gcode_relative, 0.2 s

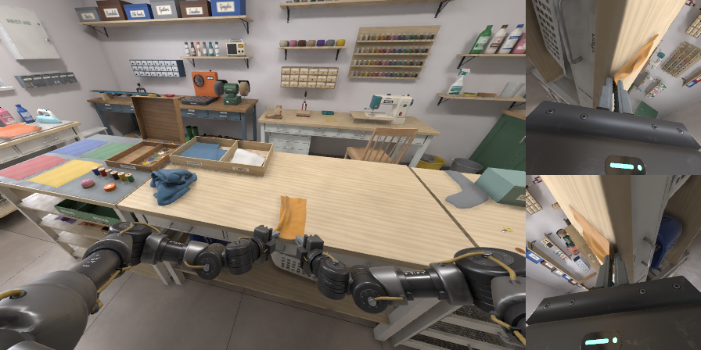R 558 -20 876, 79 41 -46, -50 0 -87, 6. L 558 67 876, 79 -40 -46, 50 0 87, 6. Base. Camera 136 20 1451, 80 19 -57, 23 -97 0

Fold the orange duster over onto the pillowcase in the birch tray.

T1 G91 G1 X-0.3 Y0.5 Z-0.3 A0.0 B0.0 C0.0 S7.8
T2 G91 G1 X0.0 Y-0.3 Z0.0 A0.0 B0.0 C0.0 S7.9
